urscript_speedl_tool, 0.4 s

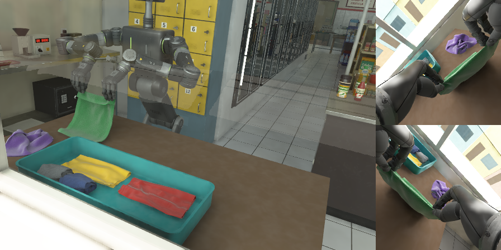R -493 462 1476, -5 100 -9, -29 -10 -95, 0, tips 16 37 125, 22 51 126, 7 51 126, -13 47 122, -28 49 109. L -343 463 1397, -4 100 -9, 62 10 78, 1, tips 16 -36 125, 21 -52 126, 5 -53 125, -12 -47 122, -27 -49 109. Base. Camera 1463, 3 38 92, 100 -9 0

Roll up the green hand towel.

speedl(in_tool([0.020, -0.099, 0.081, 0.11, 0.03, 0.00]), a=5) # right
rq_move(255) # right
set_thumb([0.000, 0.000, 0.000]) # right
set_index([0.000, 0.000, 0.000]) # right
set_middle([0.000, 0.000, 0.000]) # right
set_ring([0.000, 0.000, 0.000]) # right
set_little([0.000, 0.000, 0.000]) # right
speedl(in_tool([0.019, 0.098, 0.080, -0.11, 0.01, 0.01]), a=5) # left
rq_move(255) # left
set_thumb([0.000, 0.000, 0.000]) # left
set_index([0.000, 0.000, 0.000]) # left
set_middle([0.000, 0.000, 0.000]) # left
set_ring([0.000, 0.000, 0.000]) # left
set_little([0.000, 0.000, 0.000]) # left
set_base([0.000, 0.000, 0.000])
